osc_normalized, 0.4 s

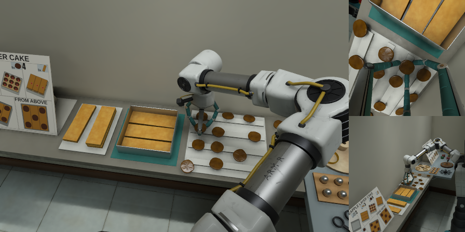R 611 -227 829, 0 -1 -100, 100 -4 0, 43, tips 0 -27 199, 24 14 199, -24 14 199. Base. Camera 8 -210 1610, 64 9 -77, 11 -99 -2

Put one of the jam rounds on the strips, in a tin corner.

[-0.079, 0.220, 0.244, 0.020, 0.021, -0.178, 0.68, 0.000, 0.000, 0.000, 0.000, 0.000, 0.000, 0.000, 0.000, 0.000, 0.000, 0.000, 0.000]
